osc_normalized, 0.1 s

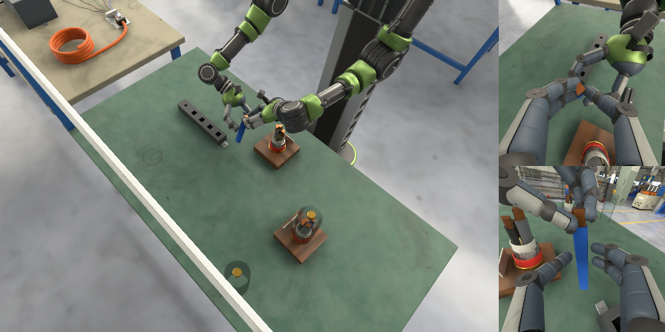R 574 -42 129, 44 86 -27, 89 -39 23, 28, tips 0 -23 145, 12 21 146, -12 22 146. L 564 -25 182, 36 -68 -64, -92 -38 -11, 5, tips 0 10 144, 12 -11 146, -12 -13 146. Base. Camera 1062 469 1039, -37 -35 -86, -72 69 3

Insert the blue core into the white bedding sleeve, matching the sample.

[-0.006, -0.016, 0.003, 0.000, 0.000, 0.000, 0.52, 0.000, 0.000, 0.000, 0.000, 0.000, 0.000, 0.000, 0.007, 0.006, -0.006, 0.006, 0.008, 0.006, -0.003, 0.007, 1.00, 0.000, 0.000, 0.000, 0.000, 0.000, 0.000, 0.000, 0.000, 0.000, 0.000, 0.000, 0.000]
